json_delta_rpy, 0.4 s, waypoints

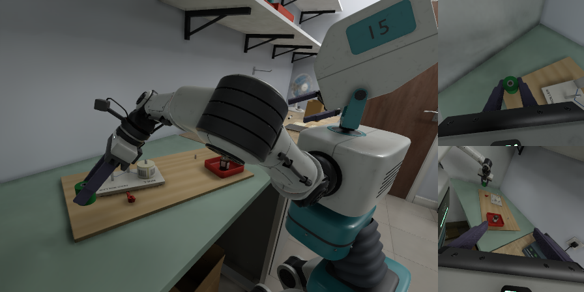R 310 -137 260, 51 79 -34, 85 -41 33, 128. L 360 633 97, 17 60 -78, 96 -28 0, 37. Base. Camera -146 669 402, 71 -61 -36, -62 -78 9

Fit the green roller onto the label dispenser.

{"right": {"position": {"x": -0.6, "y": -0.3, "z": 0.4}}, "left": {"position": {"x": 51.1, "y": -31.0, "z": 44.6}, "rotation": {"roll": 0.2, "pitch": 0.0, "yaw": -15.2}, "grip": 0.00}, "base": {"forward": -0.1, "left": -0.1, "turn_left": 0.0}}
